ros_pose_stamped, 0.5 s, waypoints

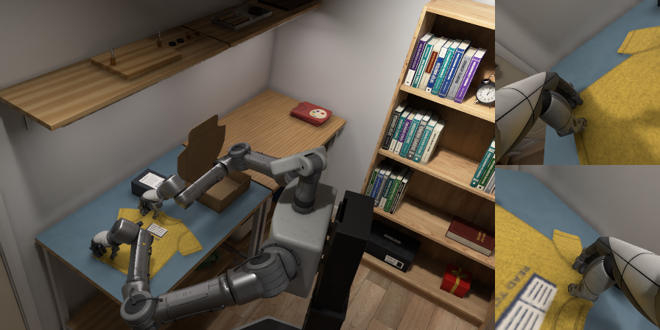R 688 -163 797, 0 0 -100, 99 -17 0, 31, tips 15 29 134, 25 76 135, 6 76 135, -11 74 131. L 730 94 797, 1 0 -100, -99 16 -1, 29, tips 15 -30 133, 25 -74 135, 6 -76 135, -11 -74 131. Base. Camera -13 1072 2161, 19 -78 -60, -95 -31 10
right_pose: {position: {x: 0.6876, y: -0.1630, z: 0.7969}, orientation: {x: 0.764, y: 0.645, z: 0.001, w: 0.001}}
right_gripper: {position: 0.0310}
right_thumb: {thumb_x: 0.0150, thumb_y: 0.0287, thumb_z: 0.1337}
right_index: {index_x: 0.0246, index_y: 0.0762, index_z: 0.1352}
right_middle: {middle_x: 0.0065, middle_y: 0.0757, middle_z: 0.1352}
right_ring: {ring_x: -0.0110, ring_y: 0.0737, ring_z: 0.1313}
left_pose: {position: {x: 0.7296, y: 0.0944, z: 0.7967}, orientation: {x: -0.646, y: 0.763, z: -0.003, w: 0.002}}
left_gripper: {position: 0.0292}
left_thumb: {thumb_x: 0.0152, thumb_y: -0.0298, thumb_z: 0.1333}
left_index: {index_x: 0.0248, index_y: -0.0744, index_z: 0.1352}
left_middle: {middle_x: 0.0062, middle_y: -0.0759, middle_z: 0.1349}
left_ring: {ring_x: -0.0110, ring_y: -0.0735, ring_z: 0.1312}
base: {forward: 0.0000, left: 0.0000, turn_left: 0.000}

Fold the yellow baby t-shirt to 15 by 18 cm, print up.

right_pose: {position: {x: 0.6874, y: -0.1631, z: 0.7938}, orientation: {x: 0.764, y: 0.645, z: 0.000, w: 0.000}}
right_gripper: {position: 0.0000}
right_thumb: {thumb_x: 0.0188, thumb_y: 0.0612, thumb_z: 0.1234}
right_index: {index_x: 0.0228, index_y: 0.0559, index_z: 0.1301}
right_middle: {middle_x: 0.0064, middle_y: 0.0628, middle_z: 0.1321}
right_ring: {ring_x: -0.0110, ring_y: 0.0682, ring_z: 0.1312}
left_pose: {position: {x: 0.7295, y: 0.0948, z: 0.7941}, orientation: {x: -0.647, y: 0.762, z: 0.000, w: 0.001}}
left_gripper: {position: 0.0000}
left_thumb: {thumb_x: 0.0179, thumb_y: -0.0567, thumb_z: 0.1252}
left_index: {index_x: 0.0229, index_y: -0.0570, index_z: 0.1308}
left_middle: {middle_x: 0.0062, middle_y: -0.0639, middle_z: 0.1324}
left_ring: {ring_x: -0.0110, ring_y: -0.0673, ring_z: 0.1312}
